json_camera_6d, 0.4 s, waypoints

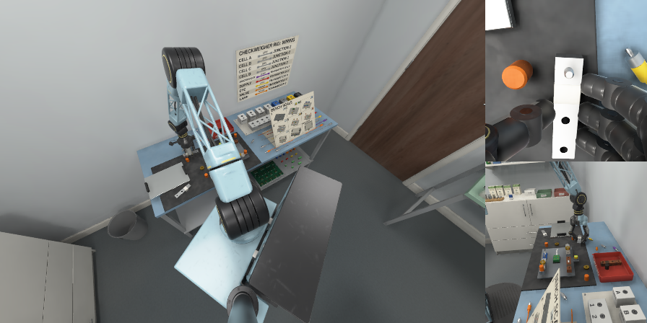R -381 -67 1180, 0 57 82, -37 -76 53, 19, tips 0 -22 175, 30 20 178, 0 20 178, -30 20 178. Base. Camera 968, 0 -57 -82
{"arm": {"position": [-0.381, -0.067, 1.180], "rotation": [-0.930, 0.303, -0.208, -0.367, -0.764, 0.530], "gripper": 0.019, "thumb": [0.000, -0.022, 0.175], "index": [0.030, 0.020, 0.178], "middle": [0.000, 0.020, 0.178], "ring": [-0.030, 0.020, 0.178]}, "base": [0.000, 0.000, 0.000]}

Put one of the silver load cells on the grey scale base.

{"arm": {"position": [-0.335, -0.082, 1.123], "rotation": [-0.919, 0.325, -0.223, -0.394, -0.756, 0.522], "gripper": 0.004, "thumb": [0.000, -0.007, 0.170], "index": [0.030, 0.012, 0.175], "middle": [0.000, 0.012, 0.175], "ring": [-0.030, 0.012, 0.175]}, "base": [0.000, 0.000, 0.000]}
